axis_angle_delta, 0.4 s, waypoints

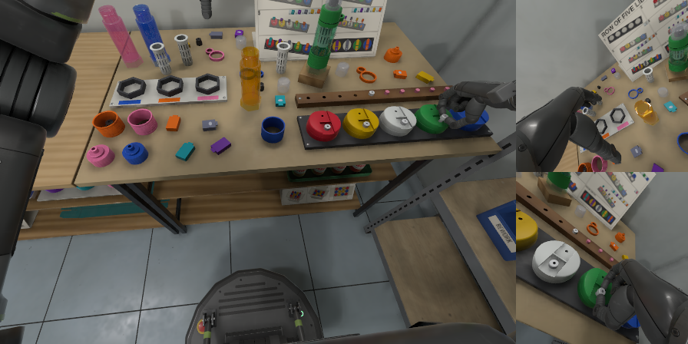R 496 -529 844, 6 0 -100, 100 0 6, 3, tips 18 33 106, 18 59 108, 7 45 64, -10 42 57, -22 42 52. L 604 26 1077, 0 0 -100, -100 0 0, 96, tips 15 12 123, 21 -106 124, 4 -106 125, -13 -107 122, -28 -104 102. Base. Camera 158 -11 1234, 50 -7 -86, -10 -99 2

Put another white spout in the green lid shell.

right position: 0.0 0.0 -0.4; rotation: 0.10 -0.99 -0.03 0.1; gripper: 0.1; thumb: -0.1 0.1 -0.1; index: 0.0 -0.4 -0.2; middle: 0.0 0.0 0.0; ring: 0.0 -0.1 0.0; little: 0.0 0.0 0.0
left position: 0.0 0.0 0.0
base: 0.0 0.0 0.0
